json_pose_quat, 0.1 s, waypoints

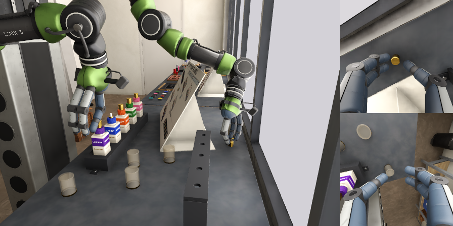R 201 -199 182, -12 -30 -95, 1 -95 30, 33, tips 0 -26 145, 12 25 147, -12 25 146. L 552 118 31, 4 6 -100, -50 -86 -7, 26, tips 0 22 145, 12 -21 146, -12 -22 147. Base. Camera 484 -653 377, -18 93 -32, 98 18 -2
{"right": {"position": [0.201, -0.199, 0.182], "rotation": [0.154, 0.986, -0.006, -0.060], "gripper": 0.033, "thumb": [0.000, -0.026, 0.145], "index": [0.012, 0.025, 0.147], "middle": [-0.012, 0.025, 0.146]}, "left": {"position": [0.552, 0.118, 0.031], "rotation": [0.032, -0.965, 0.261, -0.010], "gripper": 0.026, "thumb": [0.000, 0.022, 0.145], "index": [0.012, -0.021, 0.146], "middle": [-0.012, -0.022, 0.147]}, "base": [0.000, 0.000, 0.000]}

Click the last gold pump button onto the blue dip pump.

{"right": {"position": [0.200, -0.199, 0.182], "rotation": [0.151, 0.987, -0.005, -0.061], "thumb": [0.000, -0.027, 0.145]}, "left": {"position": [0.553, 0.118, 0.017], "rotation": [0.030, -0.965, 0.262, -0.012], "gripper": 0.007, "thumb": [0.000, 0.012, 0.145], "index": [0.012, -0.010, 0.146], "middle": [-0.012, -0.011, 0.147]}}
